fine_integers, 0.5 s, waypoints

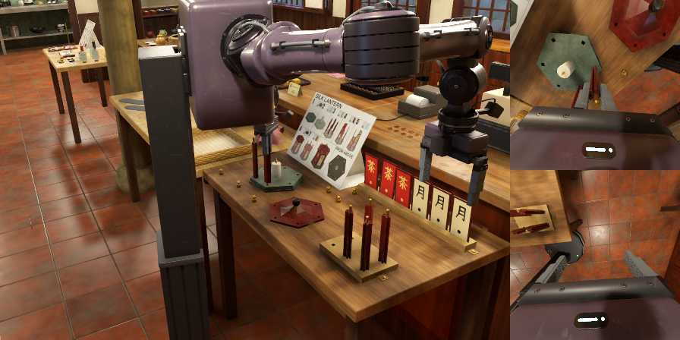R 411 -351 398, 0 0 -100, 25 -97 0, 110. L 251 503 165, 0 -1 -100, -62 -78 1, 19. Base. Camera -123 -1087 826, 18 89 -41, 98 -22 -4
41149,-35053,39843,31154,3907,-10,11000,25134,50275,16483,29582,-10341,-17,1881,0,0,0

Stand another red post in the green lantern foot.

41127,-35065,39847,31164,3910,-10,11000,25107,50294,15385,29592,-10335,-12,881,0,1,-1
